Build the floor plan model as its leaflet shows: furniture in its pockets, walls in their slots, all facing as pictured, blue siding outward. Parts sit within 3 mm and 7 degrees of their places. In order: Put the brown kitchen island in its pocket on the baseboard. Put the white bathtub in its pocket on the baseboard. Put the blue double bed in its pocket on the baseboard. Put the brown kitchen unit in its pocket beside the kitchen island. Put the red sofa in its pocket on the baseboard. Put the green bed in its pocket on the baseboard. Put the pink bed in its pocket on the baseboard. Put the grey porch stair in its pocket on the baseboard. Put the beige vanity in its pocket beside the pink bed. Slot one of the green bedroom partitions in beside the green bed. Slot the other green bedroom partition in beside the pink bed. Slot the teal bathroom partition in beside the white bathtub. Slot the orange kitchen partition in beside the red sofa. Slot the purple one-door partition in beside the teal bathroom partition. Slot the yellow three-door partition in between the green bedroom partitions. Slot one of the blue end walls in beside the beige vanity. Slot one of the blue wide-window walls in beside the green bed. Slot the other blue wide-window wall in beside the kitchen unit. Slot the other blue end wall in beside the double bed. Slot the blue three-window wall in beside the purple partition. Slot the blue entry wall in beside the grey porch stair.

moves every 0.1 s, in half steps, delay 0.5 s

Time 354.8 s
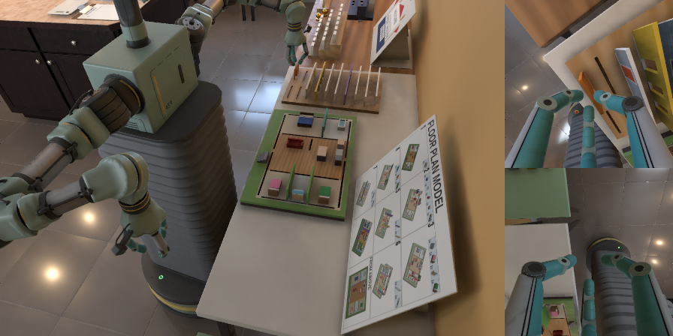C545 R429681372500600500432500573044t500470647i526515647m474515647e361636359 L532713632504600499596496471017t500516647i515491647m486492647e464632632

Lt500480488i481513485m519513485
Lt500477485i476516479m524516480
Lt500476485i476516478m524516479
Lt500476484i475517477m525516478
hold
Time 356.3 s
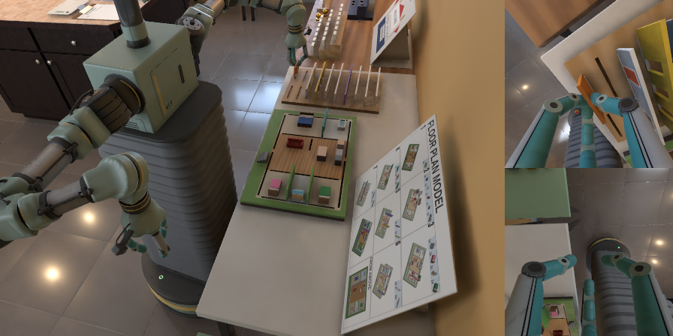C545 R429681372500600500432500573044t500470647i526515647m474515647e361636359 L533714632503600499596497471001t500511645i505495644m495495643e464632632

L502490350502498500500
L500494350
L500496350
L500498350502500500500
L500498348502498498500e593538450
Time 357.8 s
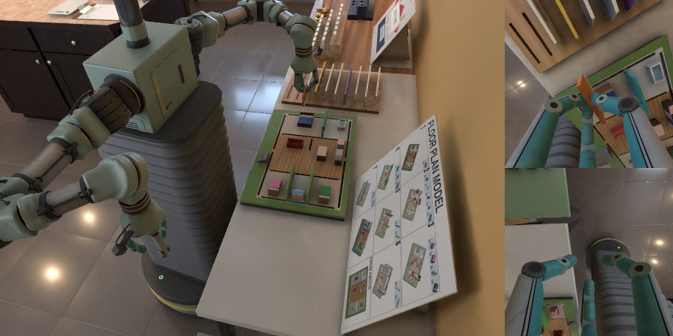C545 R429681372500600500432500573044t500470647i526515647m474515647e361636359 L534700551504600503596497473001t500511645i505495644m495495643e498643611

L500542408
L499546444500500500500
L497534476
L498518494
hold
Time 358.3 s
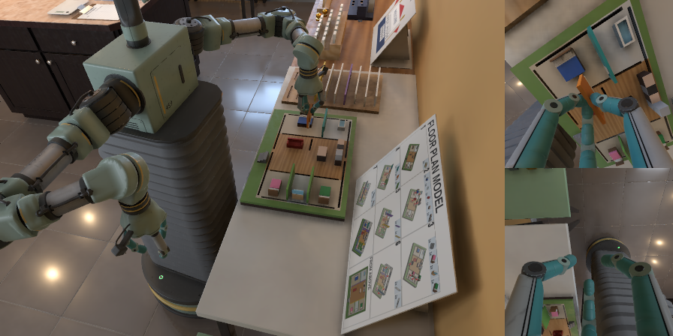C545 R429681372500600500432500573044t500470647i526515647m474515647e361636359 L535701519505600505596497474001t500511645i505495644m495495643e517648585

hold
hold
hold
hold
L500496504
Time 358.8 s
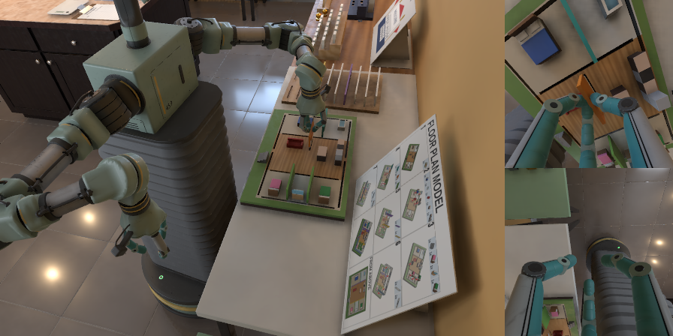C545 R429681372500600500432500573044t500470647i526515647m474515647e361636359 L535709506504600505596497474001t500511645i505495644m495495643e520654572

hold
hold
L500498504
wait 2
L498498502
L498502502502498500500
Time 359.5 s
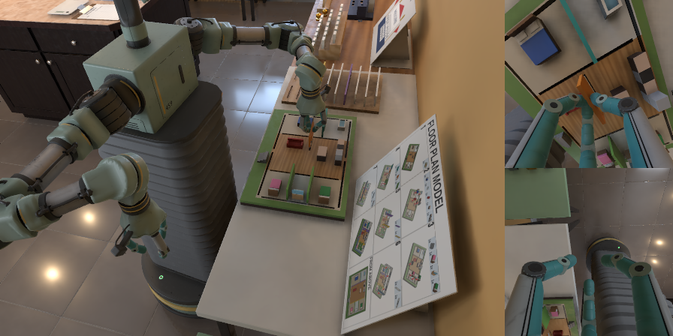C545 R429681372500600500432500573044t500470647i526515647m474515647e361636359 L535709506504600505596497474001t500511645i505495644m495495643e520654572

L498510502504498500500
L498516502504498502500
L498520500504500502500
L498516498
L498510496
L498504498
L498504502496500500500
L498508506490500502500
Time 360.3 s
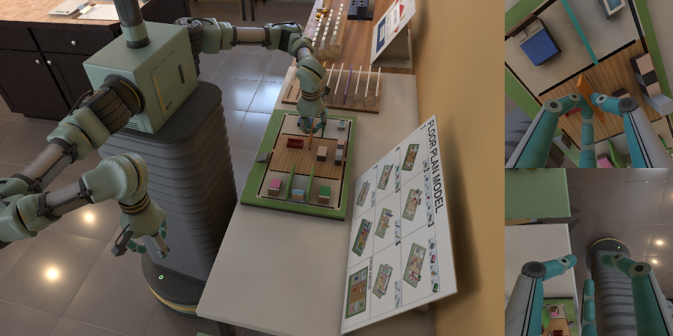C545 R429681372500600500432500573044t500470647i526515647m474515647e361636359 L535711506504600507597498475001t500511645i505495644m495495643e521655572

L500514512484500502500
L500512512486500504500t500487493i486509490m513509490
L500506510490500502500t500500501i499500500m501500500
Lt500502500i501499500m499499500
Lt500503500i502499500m498499500
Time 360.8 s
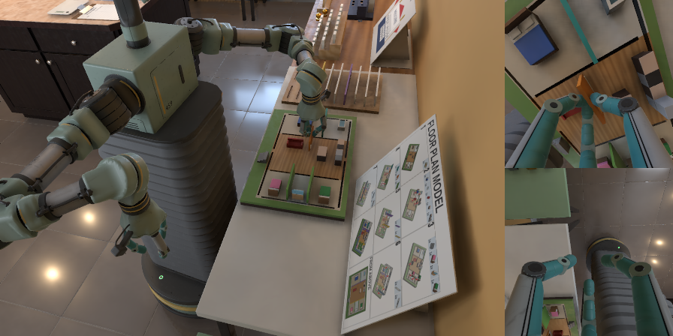C545 R429681372500600500432500573044t500470647i526515647m474515647e361636359 L535714505503600507597498474001t500511645i505495644m495495643e521656570

Lt500503499i503499499m497499499
Lt500508500i508497501m493497501
Lt500508501i509496502m491496502
Li509497502m491497502
Lm494498502
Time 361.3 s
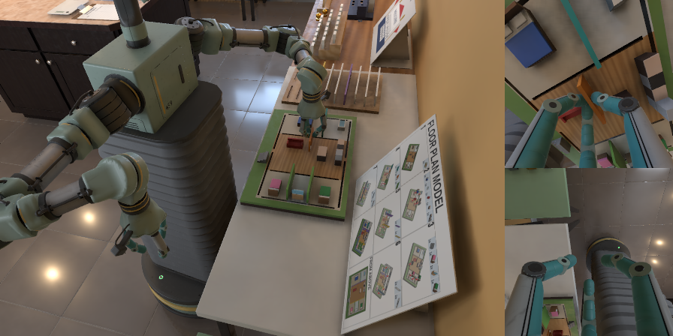C545 R429681372500600500432500573044t500470647i526515647m474515647e361636359 L535716507502600500597498475006t500513646i507493644m493493644e518659576

Li504499501m496499501
L500498502
hold
hold
hold
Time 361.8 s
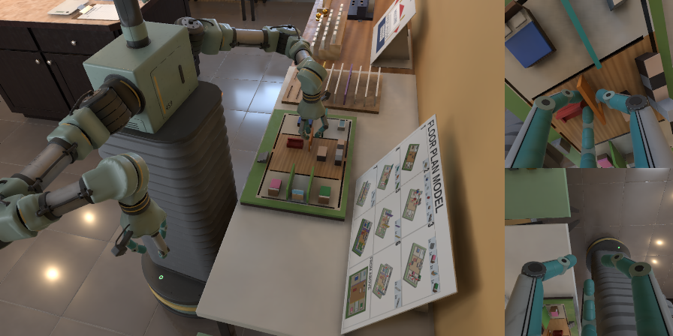C545 R429681372500600500432500573044t500470647i526515647m474515647e361636359 L535716507502600500597498475024t500522647i516490646m484490645e518659576

L498488502
L500474506
L505452520
L511440542t500497500i498501500m502501500
L524450581t500494498i493504498m506504498
L535472617500502500500t500498500i498501500m502501500
L550490643t500494498i492504497m507504497
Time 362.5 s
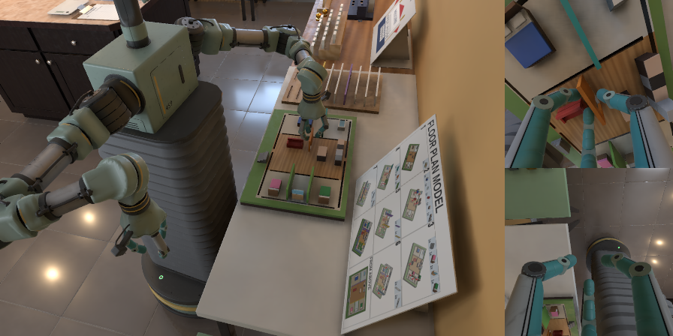C545 R429681372500600500432500573044t500470647i526515647m474515647e361636359 L535716507501600500597498475028t500522647i519489646m481489646e518659576

L560496649500502498500t500501501i502499501m498499501
L568498646500502498500
L574498642t500503501
L582498638500502498500
L585498634500502498500
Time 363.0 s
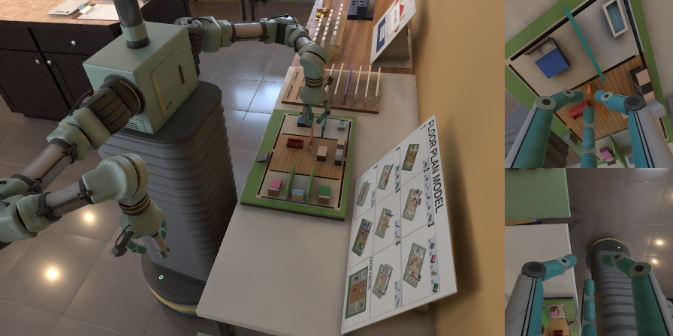C545 R429682372500600500432500573044t500470647i526515647m474515647e361636359 L539706518502600500597498474020t500518646i515491646m485491645e516652585

L591498630500502498500
L593498628500502498500
L595498620
L589502610
L570512586502502498500
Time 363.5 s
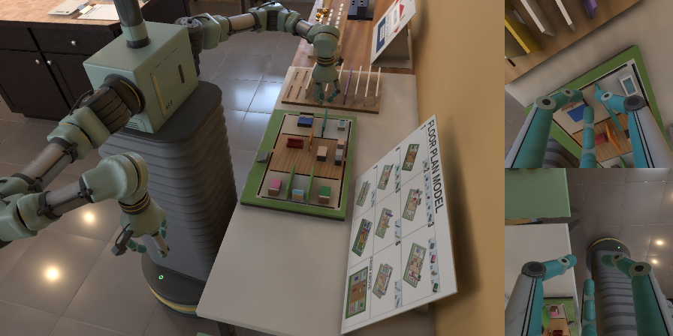C545 R429681372500600500432500573044t500470647i526515647m474515647e361636359 L554706549502600499596497473023t500519647i516490646m483490646e506647602

L550522559
L525520531
L510512512
hold
L498498498500500498500
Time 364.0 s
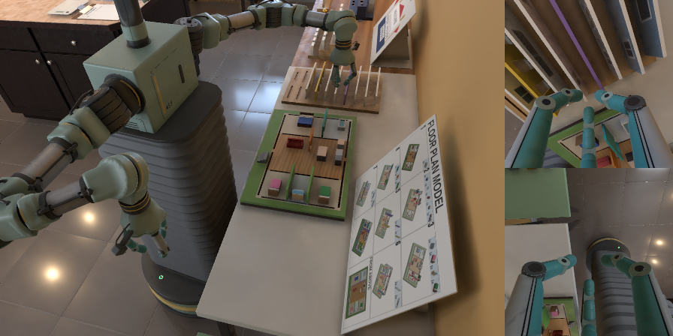C545 R429681372500600500432500573044t500470647i526515647m474515647e361636359 L574707576503600498596497472023t500519646i517490646m483490646e506645602

hold
hold
hold
hold
hold
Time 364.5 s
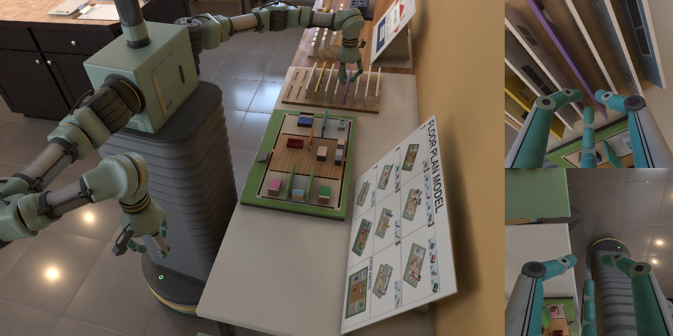C545 R429681372500600500432500573044t500470647i526515647m474515647e361636359 L581710584503600499596497471023t500519646i517490646m483490646e509646597

L496496498
hold
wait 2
L498508500
L498518502t500496500i497502500m503502500
L498530500t500495500i496502500
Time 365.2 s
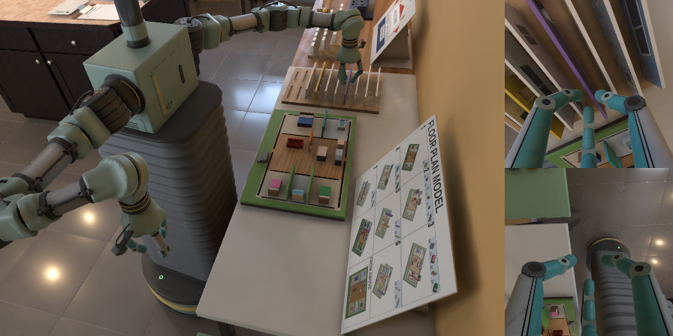C545 R429681372500600500432500573044t500470647i526515647m474515647e361636359 L581710583504600499596496471023t500519646i517490646m483490646e509646598

L498532500t500495500i496502500m504502500
L498530500t500495500i496502500m504502500
L498522500i496502500m504502500
L496512500i497502500m504502500
L496504500t500491495i489507493m510507494
Lt500483490i480513485m519512486
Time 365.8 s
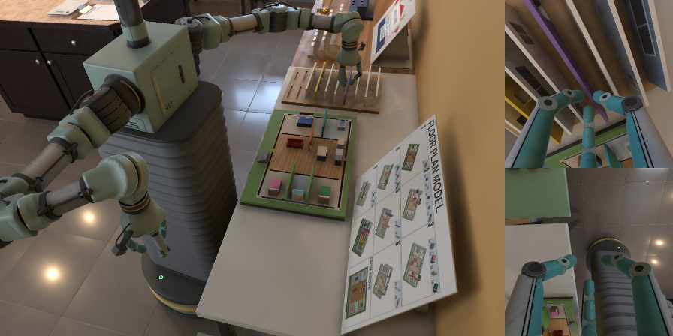C545 R429681372500600500432500573044t500470647i526515647m474515647e361636359 L581714583504600499596496471017t500515647i514492647m485491646e509648597

L498498502t500477485i475516479m524515480
Lt500476483i478516480m522516480
Lt500474483i478517480m524516478
Lt500476484i476517478
hold
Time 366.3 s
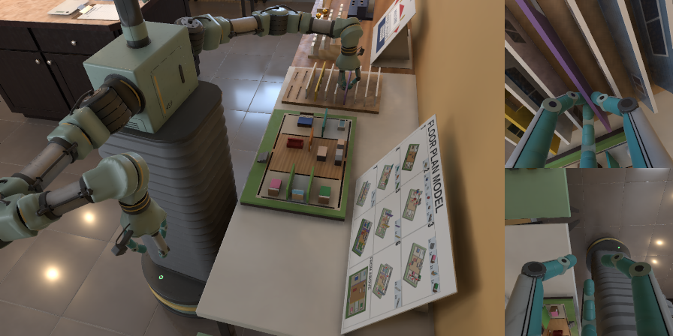C545 R429681372500600500432500573044t500470647i526515647m474515647e361636359 L580718583504600499596496471005t500512646i507494645m492494645e509650597

hold
L498484500
L498468500
L496444500
L494424498
L490406486500496500500
L485396468500486500500
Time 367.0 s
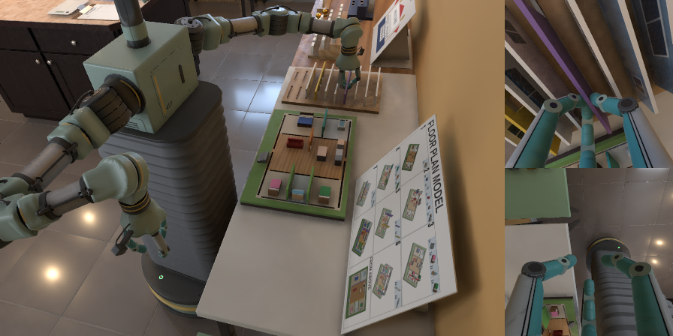C545 R429681372500600500432500573044t500470647i526515647m474515647e361636359 L581718584504600499596496471001t500510645i505494643m494494643e509650597

L472410437500464500500
L462434407500442502500
L451466387500426502500
L449484379500420502500
L447494375500420502500e519528467
